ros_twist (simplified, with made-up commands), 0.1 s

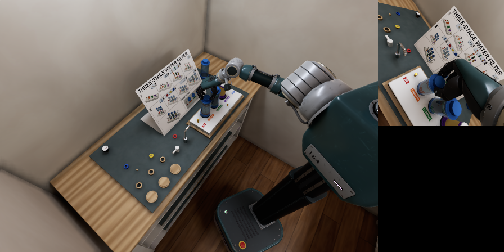R 117 -564 186, 1 1 -100, 84 -55 0, 35, tips 15 24 124, 21 74 126, 4 75 125, -13 69 122, -27 71 109. Base. Camera 479 54 954, -22 -52 -82, -92 39 0

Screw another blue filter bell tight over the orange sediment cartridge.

twist: {linear: {x: -0.001, y: 0.000, z: -0.007}, angular: {x: 0.00, y: 0.01, z: -2.08}}
gripper: {position: 0.021}
thumb: {thumb_x: 0.000, thumb_y: 0.000, thumb_z: 0.000}
index: {index_x: 0.000, index_y: 0.000, index_z: 0.000}
middle: {middle_x: 0.000, middle_y: 0.000, middle_z: 0.000}
ring: {ring_x: 0.000, ring_y: 0.000, ring_z: 0.000}
little: {little_x: 0.000, little_y: 0.000, little_z: 0.000}
cmd_vel: {linear: {x: 0.000, y: 0.000}, angular: {z: 0.00}}
